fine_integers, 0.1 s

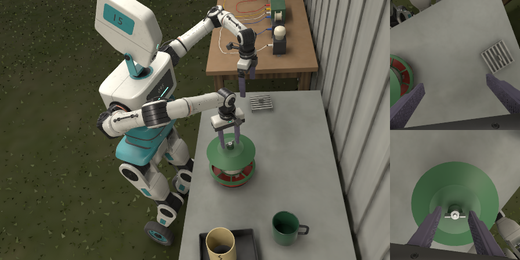R 456 -21 980, 0 0 -100, -73 -69 0, 56. L 436 279 1059, 0 0 -100, 0 100 0, 128. Base. Camera 854 -876 2049, -39 59 -71, 90 42 -14
45592,-2069,98029,-28852,12424,0,5564,43623,27880,105898,4,-31389,-19,12786,0,0,0

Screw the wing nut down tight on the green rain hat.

45592,-2069,99129,-28844,12443,-5,5564,43621,27878,105894,4,-31389,-20,12800,-4,1,-1
